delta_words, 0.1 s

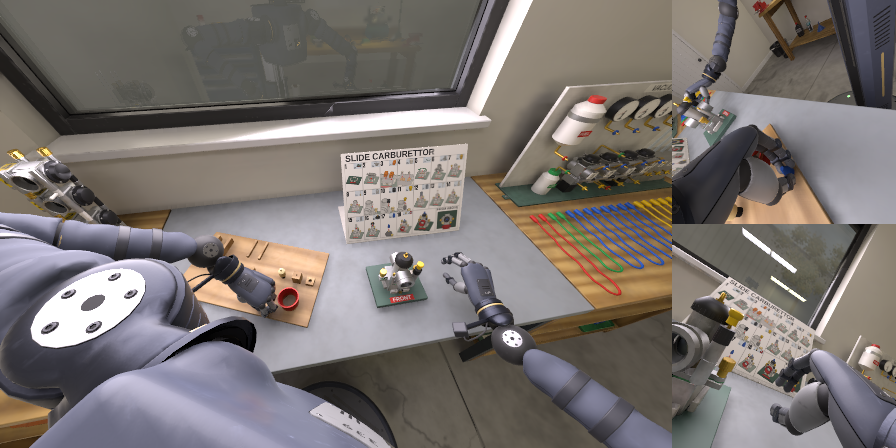R 317 560 331, -16 70 70, 5 -70 71, 23, tips 15 28 124, 24 66 125, 6 66 126, -10 40 66, -21 39 60. L -200 607 234, 0 100 0, -92 0 39, 5, tips 15 -36 124, 24 -56 125, 6 -57 125, -10 -41 63, -21 -39 57. Base. Head 32 48. Camera 633, 0 74 67, 100 0 0

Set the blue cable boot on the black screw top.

Rt499500500i500501500m499500500r500500500l500500500 L right 0 close 5t500495499i499504499m500503499r500500498l500500498 B500500500
